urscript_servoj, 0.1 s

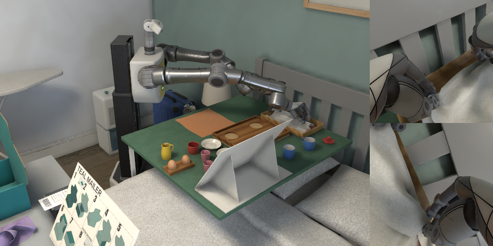R joints 97 33 -136 32 -156 -21 -98, 954 -291 46, 57 -16 -80, 59 76 27, 0, tips 18 45 132, 25 60 135, 7 59 134, -11 56 132. L joints 95 8 -95 55 52 -58 116, 839 -166 49, 26 -30 -92, -91 -39 -13, 0, tips 19 -52 131, 22 -65 136, 6 -58 134, -11 -56 132. Torso joints 551. Base. Camera 449 -2114 978, -8 88 -47, 100 8 -1
servoj([1.7004, 0.5845, -2.3703, 0.5652, -2.7311, -0.3740, -1.7167]) # right
rq_move(255) # right
set_thumb([0.018, 0.045, 0.132]) # right
set_index([0.025, 0.060, 0.135]) # right
set_middle([0.007, 0.059, 0.134]) # right
set_ring([-0.011, 0.056, 0.132]) # right
servoj([1.6525, 0.1354, -1.6527, 0.9670, 0.9029, -1.0168, 2.0239]) # left
rq_move(255) # left
set_thumb([0.019, -0.052, 0.131]) # left
set_index([0.022, -0.065, 0.136]) # left
set_middle([0.006, -0.058, 0.134]) # left
set_ring([-0.011, -0.056, 0.132]) # left
set_torso([0.551])
set_base([0.000, 0.000, 0.0000])

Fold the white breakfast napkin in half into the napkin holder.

servoj([1.6923, 0.5850, -2.3621, 0.5663, -2.7281, -0.3685, -1.7290]) # right
set_thumb([0.018, 0.052, 0.129]) # right
set_index([0.024, 0.054, 0.132]) # right
set_middle([0.007, 0.058, 0.133]) # right
set_ring([-0.011, 0.057, 0.132]) # right
set_thumb([0.022, -0.080, 0.114]) # left
set_index([0.021, -0.040, 0.125]) # left
set_middle([0.006, -0.049, 0.129]) # left
set_ring([-0.011, -0.057, 0.132]) # left
set_base([0.000, 0.000, 0.0003])
